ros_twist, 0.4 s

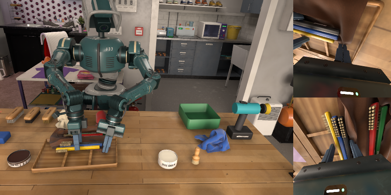R 640 -11 34, 17 5 -98, -98 -11 -17, 48. L 660 109 26, 29 -23 -93, 0 97 -24, 1. Base. Camera 1351 229 604, -90 5 -43, 3 100 6

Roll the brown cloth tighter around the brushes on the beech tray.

right_twist: {linear: {x: -0.001, y: 0.000, z: -0.008}, angular: {x: 0.00, y: 0.00, z: 0.00}}
right_gripper: {position: 0.048}
left_twist: {linear: {x: 0.000, y: 0.000, z: 0.000}, angular: {x: 0.00, y: 0.00, z: 0.00}}
left_gripper: {position: 0.000}
cmd_vel: {linear: {x: 0.000, y: 0.000}, angular: {z: 0.000}}
